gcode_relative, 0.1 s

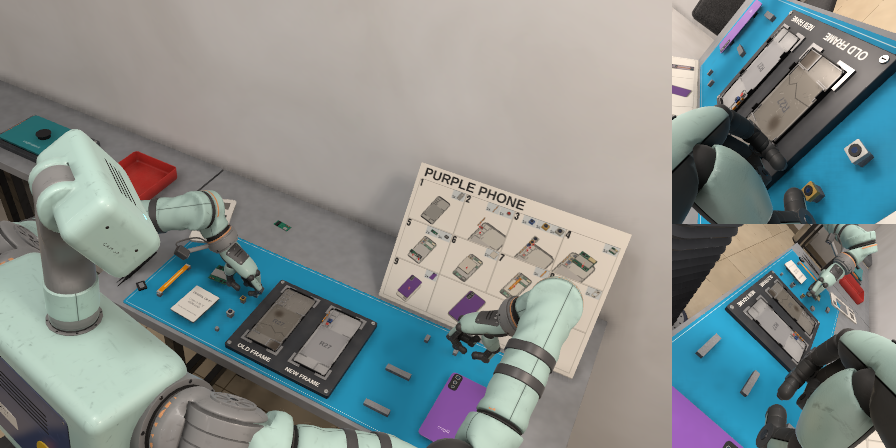R 509 -359 170, 0 0 -100, -13 99 0, 1, tips 15 29 91, 15 50 92, 6 36 62. L 450 119 27, 0 0 -100, -22 98 0, 10, tips 14 -24 90, 14 -56 92, 6 -37 62. Base. Camera -193 -598 1053, 60 46 -66, 63 -77 4

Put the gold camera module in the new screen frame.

T1 G91 G1 X0.0 Y0.0 Z0.0 A0.0 B0.0 C0.0 S1.4
T2 G91 G1 X0.1 Y-0.2 Z-2.7 A0.0 B0.0 C-0.2 S10.2
